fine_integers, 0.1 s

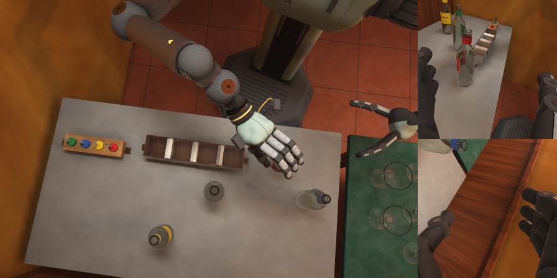R 561 92 389, 36 81 -45, 0 48 88, 83, tips 0 -52 145, 23 50 147, 0 50 147, -23 50 147. L 343 287 255, 47 -85 -22, -86 -50 9, 126, tips 0 76 145, 23 -74 147, 0 -74 147, -23 -74 147. Base. Camera 718 -20 1169, -18 -8 -98, -41 91 0
56065,9240,38949,2741,24204,14272,8346,0,-5151,14497,2303,4965,14675,0,4965,14675,-2303,4965,14675,34309,28745,25462,17933,-9439,13599,12610,0,7574,14486,2303,-7408,14653,0,-7408,14653,-2303,-7408,14653,0,0,0

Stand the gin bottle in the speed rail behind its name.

54067,12936,38404,843,24548,12734,8422,0,-5194,14494,2303,5033,14670,0,5033,14670,-2303,5033,14670,34294,28770,25442,17936,-9450,13603,12610,0,7576,14485,2303,-7410,14652,0,-7410,14652,-2303,-7410,14652,-7,-12,1
